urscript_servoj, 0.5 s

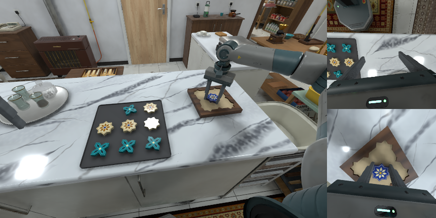R joints 94 62 -96 97 -89 87 -93, 597 -441 937, 0 0 -100, 79 61 0, 54. L joints -29 128 32 114 -60 76 -140, 502 378 1102, 0 0 -100, 0 100 0, 128. Torso joints 680. Base. Head -17 44. Camera 133 -24 1414, 68 -21 -70, -29 -96 0
servoj([1.6382, 1.0900, -1.6725, 1.6931, -1.5480, 1.5204, -1.6283]) # right
rq_move(147) # right
servoj([-0.4975, 2.2310, 0.5633, 1.9862, -1.0528, 1.3185, -2.4496]) # left
rq_move(0) # left
set_torso([0.680])
set_base([0.000, 0.000, 0.0000])
set_head([-0.2963, 0.7703])

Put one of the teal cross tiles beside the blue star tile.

servoj([1.6513, 1.0883, -1.6654, 1.6976, -1.5389, 1.5385, -1.6224]) # right
rq_move(117) # right
set_head([-0.2952, 0.7705])
